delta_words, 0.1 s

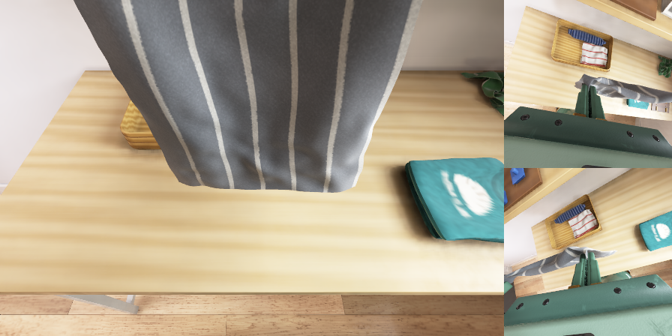R 106 -18 189, -13 84 53, 97 21 -11, 2. L -129 -17 191, 13 84 53, 99 -14 -3, 2. Base. Head 0 54. Camera 1236, 0 81 58, 100 0 0

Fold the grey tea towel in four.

R right 0 close 2 L right 0 tipaway 0 open 3 B500500500
